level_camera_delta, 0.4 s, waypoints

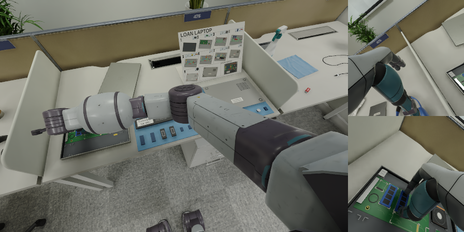R -453 650 352, -3 100 -1, -26 0 97, 26, tips 21 25 154, 22 87 155, 9 55 79. L -707 410 271, 0 100 0, 29 0 -96, 119, tips 21 13 152, 30 -130 154, 6 -130 154. Base. Head -17 58. Camera 1433, 0 85 53, 100 0 0

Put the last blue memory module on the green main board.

R501511500500500500485t501513497i501489498m500500500 L499501501 B500500500
